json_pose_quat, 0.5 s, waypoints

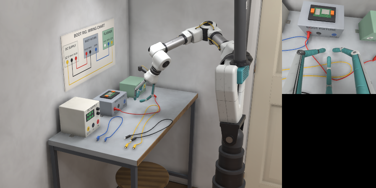R 606 -185 84, 51 0 -86, -34 -92 -20, 28, tips 0 -21 199, 18 11 199, -18 10 199. Base. Camera -355 1669 914, 42 -83 -36, -89 -45 -1
{"arm": {"position": [0.606, -0.185, 0.084], "rotation": [0.055, -0.945, 0.193, -0.260], "gripper": 0.028, "thumb": [0.000, -0.021, 0.199], "index": [0.018, 0.011, 0.199], "middle": [-0.018, 0.010, 0.199]}, "base": [0.000, 0.000, 0.000]}

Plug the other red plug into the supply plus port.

{"arm": {"position": [0.609, -0.398, 0.080], "rotation": [-0.026, -0.880, 0.439, -0.183], "thumb": [0.000, -0.020, 0.199], "index": [0.017, 0.011, 0.199], "middle": [-0.017, 0.011, 0.199]}}
